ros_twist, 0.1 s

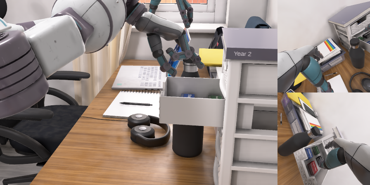R 778 16 328, 29 -32 -90, 88 47 11, 21, tips 31 56 149, 31 141 149, 8 54 93. L 729 382 397, 0 0 -100, -100 0 0, 119, tips 22 14 152, 30 -130 154, 6 -130 154. Camera 827 -915 607, -15 93 -35, 99 15 -1

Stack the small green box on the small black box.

right_twist: {linear: {x: 0.076, y: 0.019, z: -0.120}, angular: {x: 0.00, y: 0.00, z: 0.00}}
right_gripper: {position: 0.023}
right_thumb: {thumb_x: 0.000, thumb_y: 0.000, thumb_z: 0.000}
right_index: {index_x: 0.000, index_y: 0.000, index_z: 0.000}
right_middle: {middle_x: 0.000, middle_y: 0.000, middle_z: 0.000}
left_twist: {linear: {x: -0.001, y: 0.002, z: 0.000}, angular: {x: 0.00, y: 0.00, z: 0.00}}
left_gripper: {position: 0.119}
left_thumb: {thumb_x: 0.000, thumb_y: 0.000, thumb_z: 0.000}
left_index: {index_x: 0.000, index_y: 0.000, index_z: 0.000}
left_middle: {middle_x: 0.000, middle_y: 0.000, middle_z: 0.000}
